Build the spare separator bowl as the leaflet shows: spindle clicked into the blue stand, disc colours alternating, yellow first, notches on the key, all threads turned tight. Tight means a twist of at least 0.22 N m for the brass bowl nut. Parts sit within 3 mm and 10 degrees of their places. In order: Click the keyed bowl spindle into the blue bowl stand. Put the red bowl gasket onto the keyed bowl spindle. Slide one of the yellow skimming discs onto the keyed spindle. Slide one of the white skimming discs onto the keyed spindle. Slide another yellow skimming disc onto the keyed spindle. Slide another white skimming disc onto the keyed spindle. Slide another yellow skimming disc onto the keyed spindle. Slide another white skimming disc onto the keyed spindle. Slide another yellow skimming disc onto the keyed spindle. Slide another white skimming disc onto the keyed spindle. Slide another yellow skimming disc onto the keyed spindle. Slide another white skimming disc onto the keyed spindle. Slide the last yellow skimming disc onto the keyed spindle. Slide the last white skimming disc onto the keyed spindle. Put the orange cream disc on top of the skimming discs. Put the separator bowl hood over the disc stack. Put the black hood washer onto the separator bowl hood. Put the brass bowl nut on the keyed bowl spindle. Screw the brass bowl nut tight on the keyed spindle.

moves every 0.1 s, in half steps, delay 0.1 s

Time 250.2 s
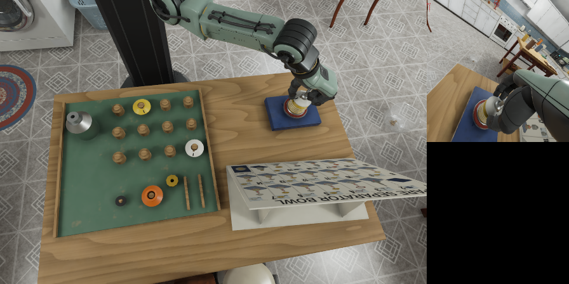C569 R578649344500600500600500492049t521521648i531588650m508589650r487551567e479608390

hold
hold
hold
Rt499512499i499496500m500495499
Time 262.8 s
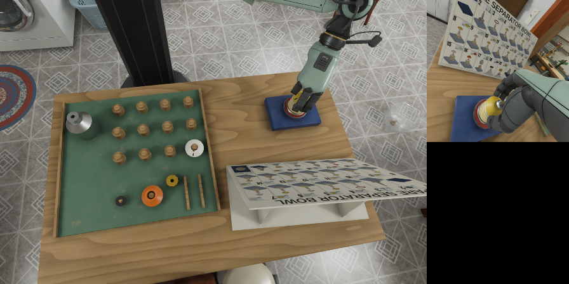C569 R578650344500600500455500411049t520521649i531589650m509590650r487552567e506588401

hold
hold
hold
Rt500508499i500496499m500496499
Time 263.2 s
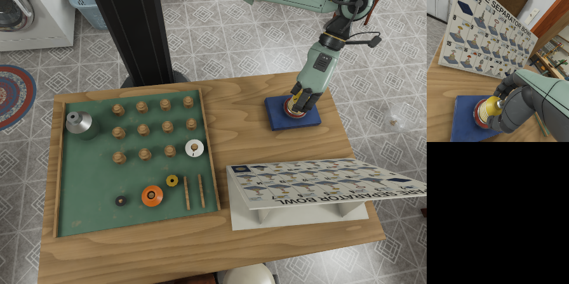C569 R578650344500600500455500411049t520521649i531589650m509590650r487552567e506588401

Rt501500500i500500501m500499500
Rt500499500i500501500m500501500
hold
Rt500499500i500501500m500501500
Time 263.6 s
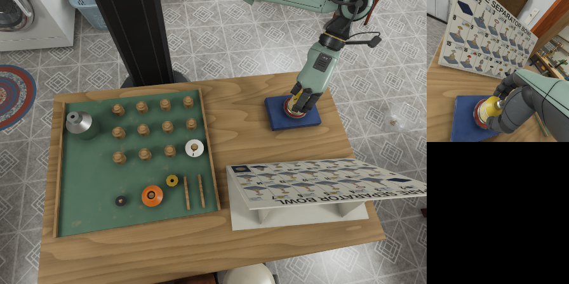C569 R578650344500600500455500411052t520519649i531590651m509591650r487552567e506588401

R500494500i500501500m500501500
R500468500t500495500i500506500m500505500r500500501
R498442500t500493500i500508500m500508500r500498505
R498424500t500495500r500499506
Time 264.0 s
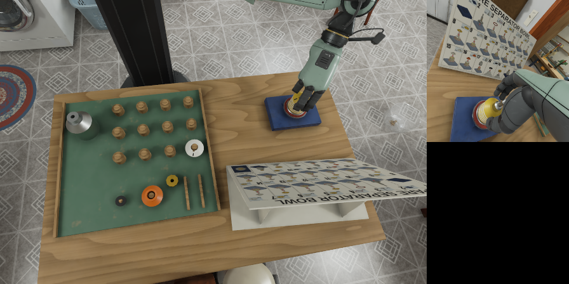C569 R578645344500600500455500411059t520517649i531594650m509594650r487552568e506588401

R498422500m499503500r500499506
R489436494500496502500r500499506
R474458488500490502500r500498505
R455480481500482500500r500498505
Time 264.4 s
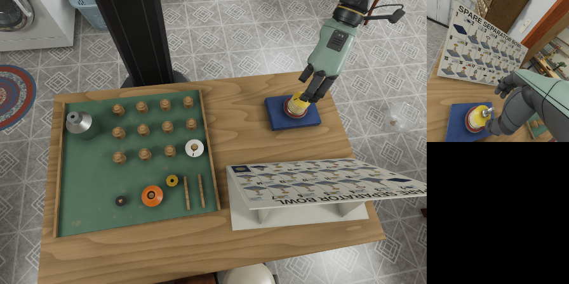C569 R576630343500600500457500410067t520513649i531599650m508599650r487550576e506588401

R438494472500476500500
R424510468500472502500
R417522464500470502500
R413534462500468500500
